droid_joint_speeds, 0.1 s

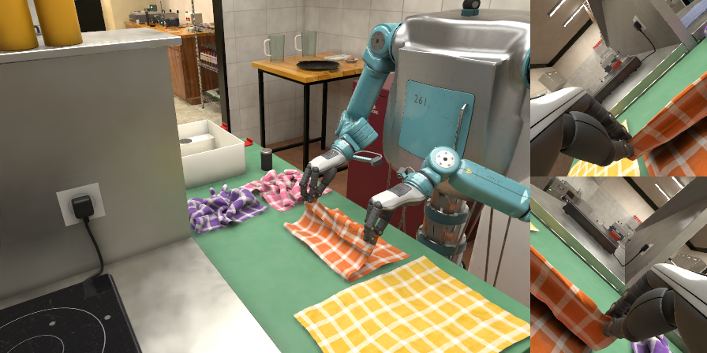R joints 10 23 -46 126 -29 -72 53, 433 -106 83, 41 0 -91, 91 0 41, 0, tips 14 37 126, 21 50 126, 6 52 126. L joints 11 25 -47 126 -27 -73 55, 434 114 83, 41 0 -91, -91 1 -41, 0, tips 15 -39 125, 21 -52 126, 5 -49 124. Torso joints 349. Base. Camera 1006 643 601, -45 -78 -44, -86 51 -3

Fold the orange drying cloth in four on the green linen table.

[-0.25, 0.05, -0.09, -0.01, -0.39, 0.20, 0.22, 1.00, 0.000, 0.000, 0.000, 0.000, 0.000, 0.000, 0.000, 0.000, 0.000, -0.27, 0.08, -0.07, -0.03, -0.40, 0.25, 0.25, 1.00, 0.000, 0.000, 0.000, 0.000, 0.000, 0.000, 0.000, 0.000, 0.000, 0.000, 0.000, 0.000, 0.00]
